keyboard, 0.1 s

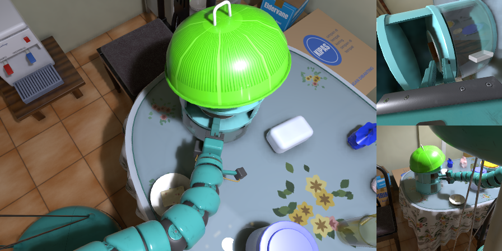R 87 688 302, 19 29 94, -5 96 -29, 16. Camera 833, 1 92 40, 100 -1 0

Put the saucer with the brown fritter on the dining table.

> f1
